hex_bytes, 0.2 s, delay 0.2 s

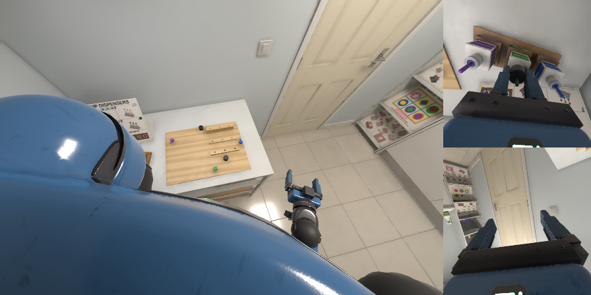R 331 593 184, 35 34 87, -93 0 37, 94. L -610 780 409, 0 100 -1, -99 0 -10, 32. Base. Camera 908, 0 88 48, 100 0 0

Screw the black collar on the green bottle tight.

80080080080080080000080C7FF8047FE801D3BB52800800800
